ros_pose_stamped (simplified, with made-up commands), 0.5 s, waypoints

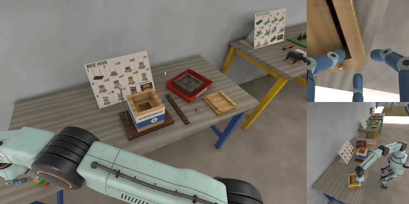R 477 486 860, 0 0 -100, -91 41 0, 47, tips 0 -32 147, 28 16 147, -27 16 146. Base. Camera 40 167 1521, 57 -37 -74, -54 -84 0
pose: {position: {x: 0.4770, y: 0.4857, z: 0.8599}, orientation: {x: -0.544, y: 0.839, z: 0.000, w: 0.002}}
gripper: {position: 0.0473}
thumb: {thumb_x: 0.0000, thumb_y: -0.0319, thumb_z: 0.1466}
index: {index_x: 0.0275, index_y: 0.0159, index_z: 0.1468}
middle: {middle_x: -0.0271, middle_y: 0.0158, middle_z: 0.1463}
base: {forward: 0.0000, left: 0.0000, turn_left: 0.000}

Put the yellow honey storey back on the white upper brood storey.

pose: {position: {x: 0.4782, y: 0.4867, z: 0.8369}, orientation: {x: -0.546, y: 0.837, z: 0.000, w: 0.004}}
gripper: {position: 0.0475}
thumb: {thumb_x: 0.0000, thumb_y: -0.0309, thumb_z: 0.1466}
index: {index_x: 0.0265, index_y: 0.0149, index_z: 0.1468}
middle: {middle_x: -0.0274, middle_y: 0.0156, middle_z: 0.1465}
base: {forward: 0.0005, left: 0.0001, turn_left: 0.000}
